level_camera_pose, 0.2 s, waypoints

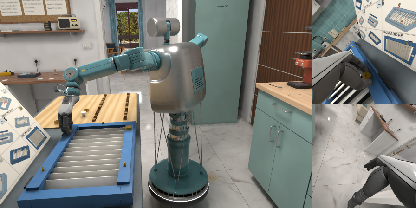R 139 545 1924, 7 100 -4, -84 8 53, 96, tips 15 -12 123, 21 106 124, 4 106 125. L -372 391 831, 0 100 0, -1 0 100, 21, tips 15 -28 125, 21 -65 126, 4 -63 125. Base. Camera 1340, -1 33 94, 100 2 0
R535636731507600496416508553096t500500500i500500500m500500500 L407598458500600500499500600021t500500500i500500500m500500500 B500500500

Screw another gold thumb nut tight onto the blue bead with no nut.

L407598458500600500519500598020i500501499m500502500
